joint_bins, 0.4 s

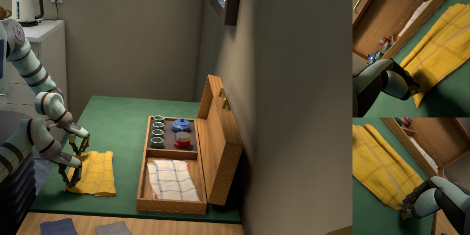R joints 18 35 -44 132 36 -108 89, 368 -127 802, 2 0 -100, 100 8 2, 0, tips 12 28 104, 18 38 104, 3 36 104. L joints 28 25 -58 128 40 -130 119, 351 65 802, 2 0 -100, -100 -9 -2, 0, tips 12 -30 104, 17 -35 103, 3 -34 103. Torso joints 238. Base. Camera 630 -1145 1483, 3 92 -40, 100 0 8

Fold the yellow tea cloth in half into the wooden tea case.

130 126 132 131 135 120 128 0 128 128 128 128 128 128 128 128 128 127 124 134 131 133 120 126 0 126 140 132 130 118 132 128 122 130 128 128 128 128
